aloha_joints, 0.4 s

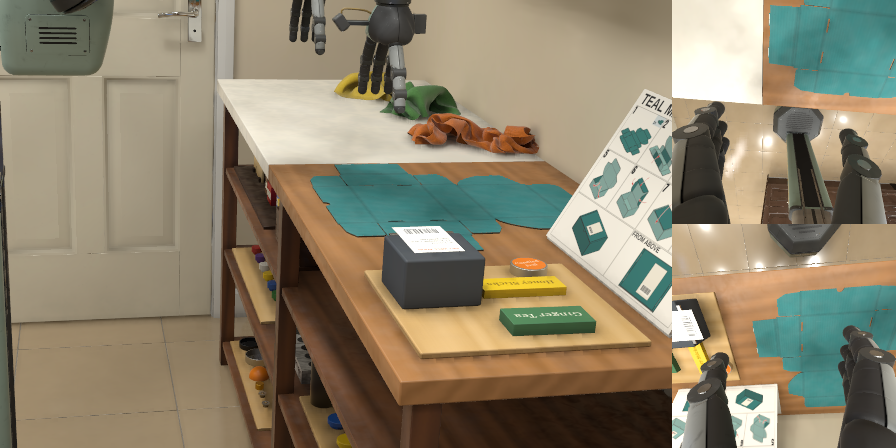R joints 125 26 -126 92 -70 30 62, 570 -181 1125, 0 -1 -100, 0 100 -1, 126, tips 0 -75 145, 23 74 147, 0 74 147, -23 74 147. L joints 131 31 -124 104 -72 31 -113, 522 198 1151, 0 0 -100, 0 -100 0, 126, tips 0 76 145, 23 -74 147, 0 -74 147, -23 -74 147. Torso joints 805. Base. Camera 65 -1893 1489, 23 92 -32, 97 -23 5
[2.284, 0.545, -2.162, 1.808, -1.254, 0.536, -1.972, 1.00, 0.000, 0.076, 0.145, 0.023, -0.074, 0.147, 0.000, -0.074, 0.147, -0.023, -0.074, 0.147, 2.182, 0.452, -2.195, 1.610, -1.221, 0.528, 1.080, 1.00, 0.000, -0.075, 0.145, 0.023, 0.074, 0.147, 0.000, 0.074, 0.147, -0.023, 0.074, 0.147, 0.805, 0.000, 0.000, 0.000]

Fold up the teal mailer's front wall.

[2.290, 0.555, -2.160, 1.822, -1.255, 0.533, -1.969, 1.00, 0.000, 0.076, 0.145, 0.023, -0.074, 0.147, 0.000, -0.074, 0.147, -0.023, -0.074, 0.147, 2.187, 0.454, -2.191, 1.623, -1.224, 0.526, 1.089, 1.00, 0.000, -0.075, 0.145, 0.023, 0.074, 0.147, 0.000, 0.074, 0.147, -0.023, 0.074, 0.147, 0.805, 0.000, 0.001, -0.004]
